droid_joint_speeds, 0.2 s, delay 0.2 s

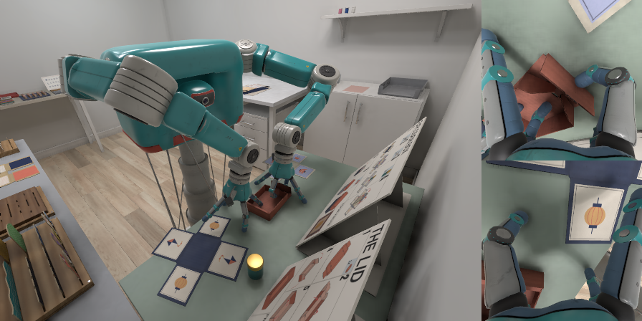R joints 96 15 -116 94 96 -59 -76, 352 -66 14, -4 -21 -98, -98 19 0, 113, tips 0 -64 123, 96 0 109, 0 63 123, -99 0 105. L joints 66 43 -90 109 65 -60 8, 374 118 3, 4 -17 -98, -22 96 -18, 47, tips 0 31 110, 94 0 111, 0 -30 111, -93 0 111. Torso joints 459. Base. Camera 760 -350 508, -67 53 -52, 65 76 -5

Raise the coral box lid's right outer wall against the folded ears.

[0.00, -0.01, 0.00, 0.00, 0.00, 0.00, 0.01, 0.10, 0.000, 0.000, 0.000, 0.000, 0.000, 0.000, 0.000, 0.000, 0.000, 0.000, 0.000, 0.000, -0.28, 0.44, 0.17, 0.28, -0.16, 0.63, -0.22, 0.72, 0.000, -0.016, -0.004, -0.034, 0.000, 0.028, 0.000, 0.022, -0.011, 0.035, 0.000, 0.029, 0.000, 0.000, 0.000, 0.00]
